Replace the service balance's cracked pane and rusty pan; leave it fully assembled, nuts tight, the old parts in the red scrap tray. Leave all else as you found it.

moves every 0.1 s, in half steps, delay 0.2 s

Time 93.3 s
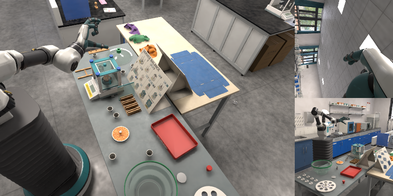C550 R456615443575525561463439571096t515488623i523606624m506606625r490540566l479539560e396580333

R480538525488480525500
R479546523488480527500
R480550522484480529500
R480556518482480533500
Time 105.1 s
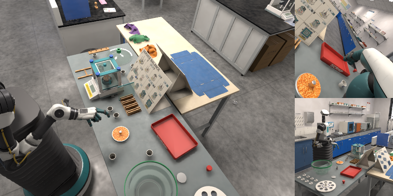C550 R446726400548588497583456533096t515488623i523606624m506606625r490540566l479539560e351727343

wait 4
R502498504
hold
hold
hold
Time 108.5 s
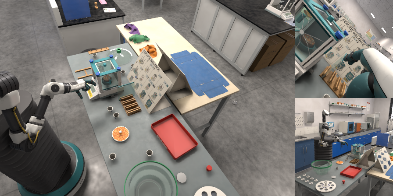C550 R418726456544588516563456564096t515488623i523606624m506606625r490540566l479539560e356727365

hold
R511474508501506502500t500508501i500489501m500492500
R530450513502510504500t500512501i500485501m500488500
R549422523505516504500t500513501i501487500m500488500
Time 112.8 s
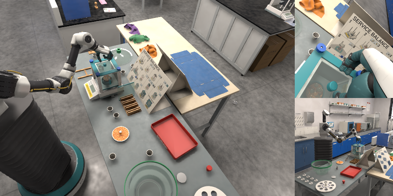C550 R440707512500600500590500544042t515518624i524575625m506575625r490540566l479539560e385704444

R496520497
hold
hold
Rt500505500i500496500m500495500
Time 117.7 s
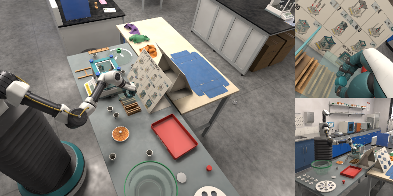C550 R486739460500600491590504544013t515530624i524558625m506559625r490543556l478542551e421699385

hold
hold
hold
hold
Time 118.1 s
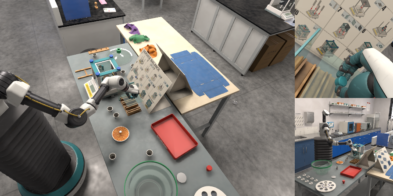C550 R490744463499600499589501545013t515530624i524558625m506559625r490543556l478542551e420700386

hold
R498496501
hold
R498496501
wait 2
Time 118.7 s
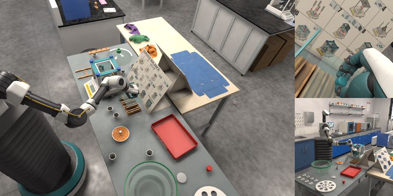C550 R490744463500600499589501545013t515530624i524558625m506559625r490543556l478542551e420700386

R495530503502504499500
R493564504502508499500
R490584503
R495574503499504498500
R496560500
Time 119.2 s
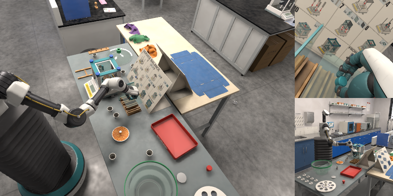C550 R489750463500600500591500542013t515530624i524558625m506559625r490543556l478542551e417704388

R496542500
R497520499
hold
hold
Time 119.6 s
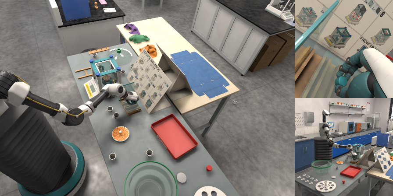C550 R489763464500600499591500541013t515530624i524558625m506559625r490543556l478542551e412709393

Rt502516495i498493497m500492496
Rt501505499i499498499m500497499
Rt500499500i500501500m500501500
Rt500497500i500503500m500503500
Rt500495500i500505500m500505500
Rt500491500i500512500m500511500r500498504l501498503
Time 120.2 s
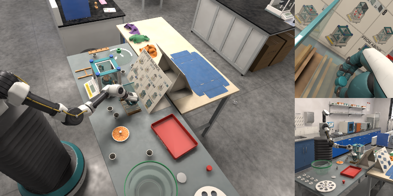C550 R489764464500600500591500541017t515529624i524560625m506560625r490543556l478542551e412709394

Rt500495500i500510500l500499503
Rm500506500r500498507l500499504
Rr500500504l500499502
Rr500500504l501498504
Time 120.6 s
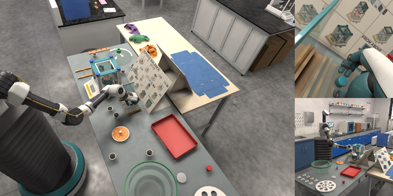C550 R489764464500600500591500541034t515522624i524571625m506571625r490541559l478541554e412709394

Rr500500502l501499504
Rr500500502
Rr500500502
Rr500499501l500500501
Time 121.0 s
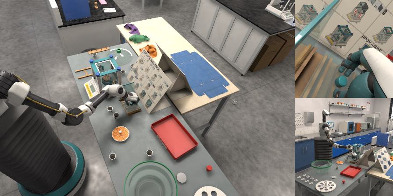C550 R489764464500600500591500541035t515522624i524572625m506572625r490541564l479539558e412709394

Rr500499501
hold
R497486499t500499500i499502500m500502500
R497466499
R494436506497498504500
R487408514495496507500t500499500
R481388527492494511500
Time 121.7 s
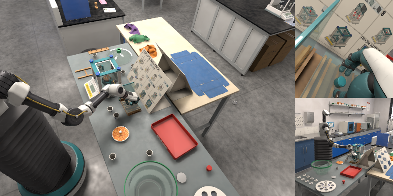C550 R489762464500600500591500541037t515521624i524573625m506573625r490540566l479539560e412709393

R475384537493492508500
R472386548496488505500
R468390554498486501500
R467394557502486499500
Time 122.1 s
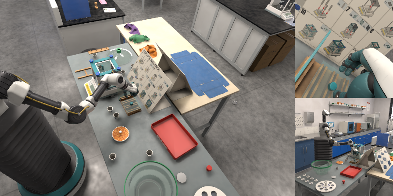C550 R486744468495600496590506544038t515521624i523574625m506574625r490540566l479539560e418703394

R468398561505484497500
R466400567507482496500
R462408571509482495500
R456420577511480494500
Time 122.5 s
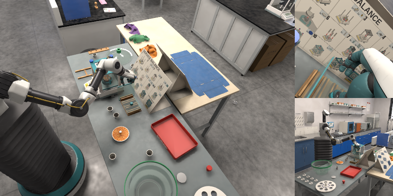C550 R480723479496600496585505552038t515520624i523574625m506574625r490540566l479539560e419700404

R446436585509478495500
R443468579504476495500
R446510564498478496500
R462540539496484500500
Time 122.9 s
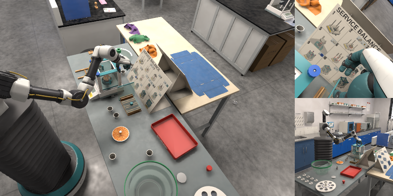C550 R472708494500600502577499564038t515520624i523574625m506574625r490540566l479539560e415699419

R480548518
R495536503500498500500
hold
R496502497
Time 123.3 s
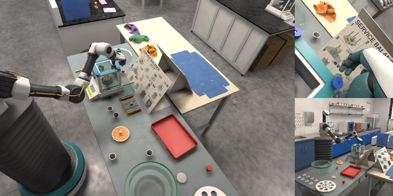C550 R464713504500600500569500572038t515520624i523574625m506574625r490540566l479539560e408701426

hold
hold
hold
hold
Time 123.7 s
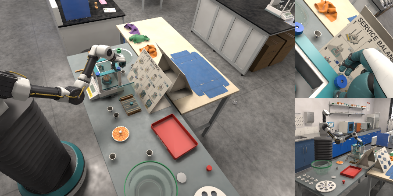C550 R464716503500600501569499572038t515520624i523574625m506574625r490540566l479539560e407703425

R498494496
hold
hold
hold
R481498515500498500500
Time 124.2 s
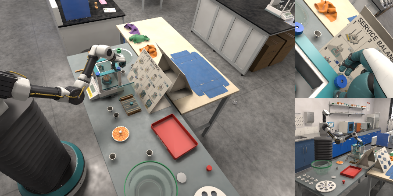C550 R464715503500600501569499572038t515520624i523574625m506574625r490540566l479539560e407703425

R468498529498498501500t501506499i500498500m500498500r500500499l500500499
R475498534t500502500r499500500l501500500
R503496521t501507499i500497500m500497499r500500499l500500499
R540496482t500499500i500499500m500499500r500500501l500500501
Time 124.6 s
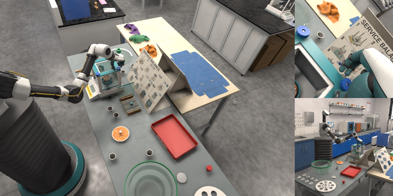C550 R461716507500600500569500573035t515523624i523573625m506573625r490540566l478539559e405703428

R562496443t500506499i500498500m500497500r500500499l500500499
R537496431t499497501i500500501m500500501r500500501l500500501
R497496445t493501500
R448498501t496499500i500501500
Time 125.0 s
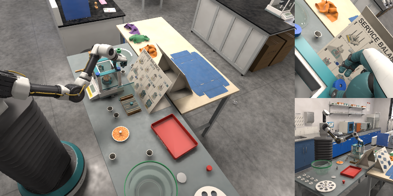C550 R469716501500600499569500572032t518523624i523570625m506570625r490540565l478539559e411701423

R427496550t499499500
R454494569t499500500
R497496552
R546496497
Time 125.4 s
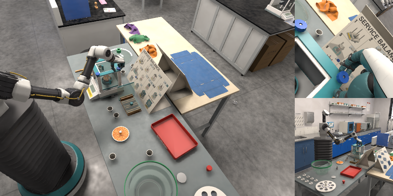C550 R461716504500600500569500572036t515522624i523573625m506573626r490540566l478539560e407704424

R567496447
R541496429
R495496446
R444496501
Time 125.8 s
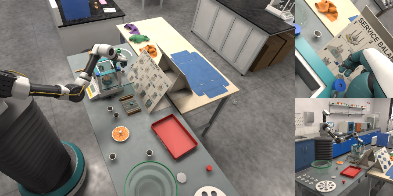C550 R468716503500600499569501573038t518519625i523572625m506571626r490540566l478539560e408701427

R425494551
R454494569
R498498554i501496500
R548496496
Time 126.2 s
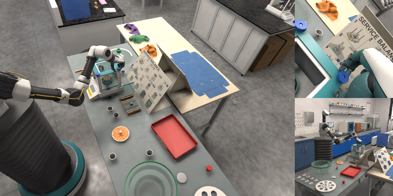C550 R461716504500600500569500572037t515522624i523573625m505574626r490540566l478539560e407704424

R568496449
R541496429
R495496446
R444496501
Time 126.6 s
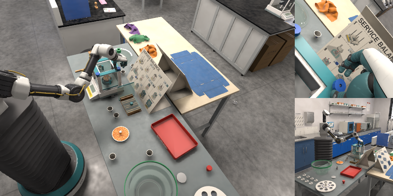C550 R468716503500600499569501573037t518519625i524571626m506571626r490540566l478539560e408700427

R425494551
R454496569
R499498551
R549496498
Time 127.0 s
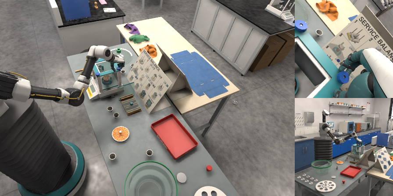C550 R460716504500600500569500572036t515522624i524572626m506574626r490540566l478539560e407704424

R568496449
R541496429
R495496446
R444496501
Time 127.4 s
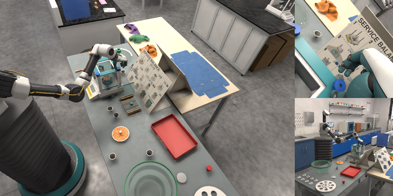C550 R468716503500600499569501573037t518518625i524571626m506571626r490540566l478539560e408700427

R425494551
R452494570
R499498551
R548496496
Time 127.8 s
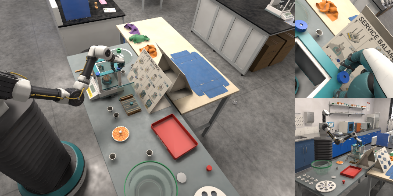C550 R461716504500600500569500572036t515522624i524572626m506574626r490540566l478539560e407704424

R569496448
R541496429
R495496446
R445496503
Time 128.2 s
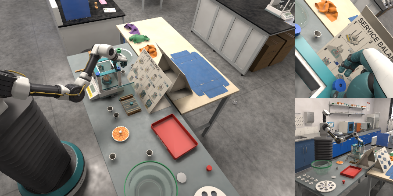C550 R468716503500600499569501573037t518519625i524571626m506571626r490540566l478539560e408700427

R425494551
R454494569
R499498551i500497499
R549496498
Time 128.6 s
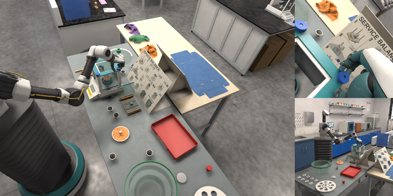C550 R460716504500600500569500572036t515522624i524572626m505574626r490540566l478539560e407704424

R568496449
R541494429
R495494446
R444496501
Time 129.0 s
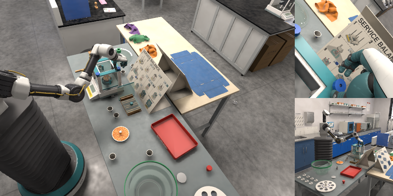C550 R468716503500600499569501573038t518518625i524571625m506571626r490540566l478539560e408700427

R426496548
R452496554
R491498530
R523496496m501497499
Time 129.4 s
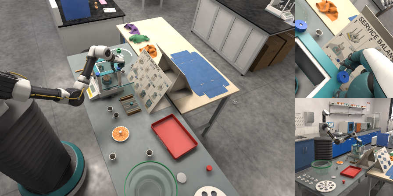C550 R460716505500600500569500573036t515522624i524572625m506574626r490540566l478539560e405704427

R528496480
R518496479
R504496491m500501500
hold
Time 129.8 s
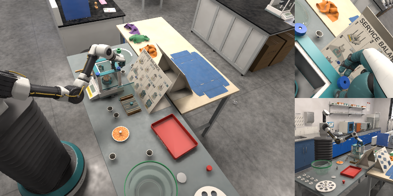C550 R464716504500600500569500573034t515522624i524571625m507571625r490540566l478539560e407702426

hold
hold
hold
R483496511
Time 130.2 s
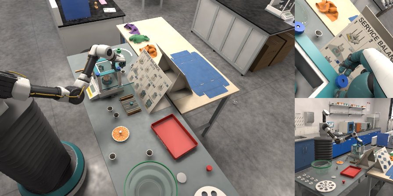C550 R464716503500600500569500573034t515522624i524571625m507572625r490540566l478539560e407702426

R472496527
R479496532
R504496520
R540496482
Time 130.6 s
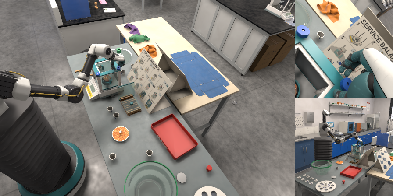C550 R461716507500600500569501573034t515522624i524571625m507572625r490540566l478539560e405703428

R560496444502500499500
R535494431
R495494446t494505499
R446496502t499502500
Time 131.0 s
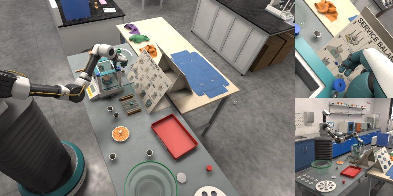C550 R468716503500600500569500573038t518519625i524571625m507572625r490540566l478539560e408700427

R428496551
R454496569
R499496551m500499500
R548496496
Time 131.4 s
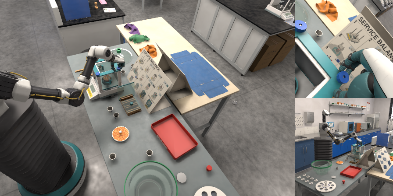C550 R461715504500600501569499572036t515522625i524572625m506574626r490540566l478539560e407704424

R567496447
R541496429
R497496445t494505499
R444498501
